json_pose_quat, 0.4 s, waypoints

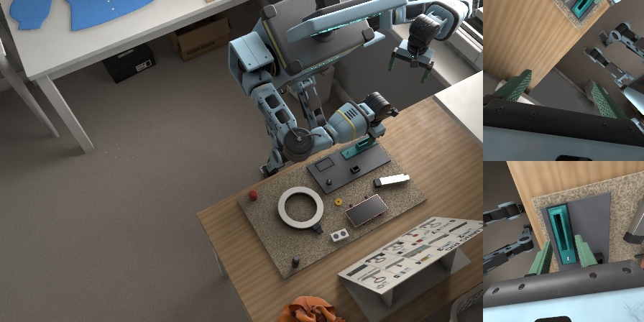R 410 54 844, -1 1 -100, 100 2 -1, 42. L 343 239 1040, 0 0 -100, -86 -50 0, 110. Base. Camera 1039 -736 2267, -47 20 -86, 47 88 -5
{"right": {"position": [0.410, 0.054, 0.844], "rotation": [0.006, -0.699, -0.715, -0.002], "gripper": 0.042}, "left": {"position": [0.343, 0.239, 1.040], "rotation": [0.001, -0.867, 0.499, -0.002], "gripper": 0.110}, "base": [0.000, 0.000, 0.000]}

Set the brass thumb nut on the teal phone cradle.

{"right": {"position": [0.450, -0.004, 0.871], "rotation": [0.004, -0.572, -0.820, -0.003]}}
